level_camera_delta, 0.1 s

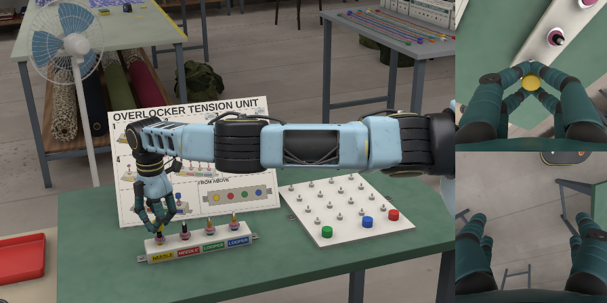R 828 490 1140, 0 100 0, -100 0 3, 112, tips 19 -66 131, 19 66 131, -19 66 131, -19 -66 131. L -197 679 1085, 0 100 0, 78 0 -63, 0, tips 19 5 131, 19 -6 131, -19 -5 131, -19 6 131. Base. Camera 770, -2 42 91, 100 5 0

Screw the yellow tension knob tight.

R500500500500500500500 L500500500500458500501t500505500i500498499m500497499r500502499 B500500500
